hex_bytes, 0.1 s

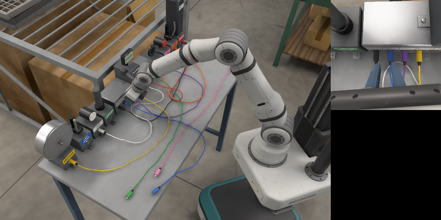R -161 1036 981, -38 90 18, 43 0 90, 22. Base. Camera 1956, 0 75 67, 100 0 0

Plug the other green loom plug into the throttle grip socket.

7A872C7BE854801748CBB800800800
